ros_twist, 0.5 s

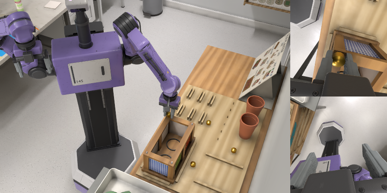R 374 -200 600, 0 0 -100, 0 -100 0, 94. L 334 353 169, 0 0 -100, 55 83 0, 26. Base. Camera 1416 23 1454, -68 13 -72, 20 98 -1

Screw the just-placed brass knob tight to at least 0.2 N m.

right_twist: {linear: {x: 0.000, y: 0.000, z: 0.000}, angular: {x: 0.00, y: 0.00, z: 0.00}}
right_gripper: {position: 0.094}
left_twist: {linear: {x: 0.001, y: -0.002, z: 0.000}, angular: {x: 0.01, y: 0.00, z: -2.07}}
left_gripper: {position: 0.001}
cmd_vel: {linear: {x: 0.000, y: 0.000}, angular: {z: 0.000}}
